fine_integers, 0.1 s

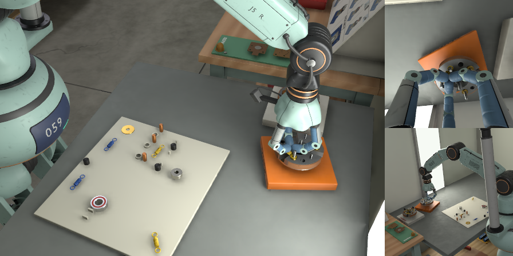R 628 76 64, 0 0 -100, 63 77 0, 3, tips 0 -9 132, 8 5 133, -8 5 133. Base. Camera 639 -614 717, -24 70 -67, 95 32 0
62797,7551,6423,10534,29580,-19,262,0,-911,13236,810,470,13287,-822,469,13250,0,0,0

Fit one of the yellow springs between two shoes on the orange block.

62702,7519,6923,10536,29585,-19,1600,0,-2211,13336,1710,970,13287,-1722,969,13250,7,2,0
